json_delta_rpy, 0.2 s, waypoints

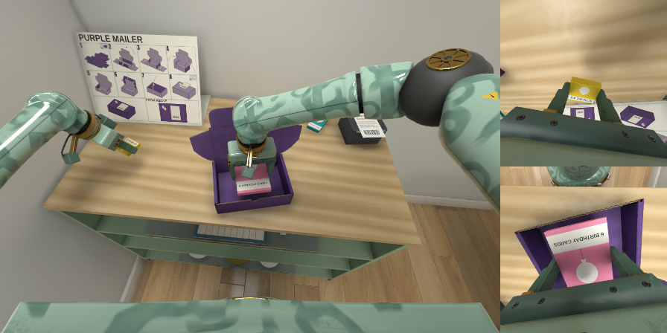R 457 -3 893, 1 0 -100, -14 99 0, 90. L 548 376 902, 32 -19 -93, 51 86 0, 48. Base. Head 0 55. Camera 125 0 1401, 57 0 -82, 0 -100 0

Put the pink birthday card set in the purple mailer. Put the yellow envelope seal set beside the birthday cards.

{"right": {"position": {"x": 8.4, "y": 1.2, "z": -40.5}, "rotation": {"roll": 0.1, "pitch": -0.1, "yaw": 0.0}, "grip": 0.77}, "left": {"position": {"x": 0.3, "y": -0.3, "z": -0.2}, "grip": 0.39}, "base": {"forward": 0.0, "left": -0.1, "turn_left": 0.0}}
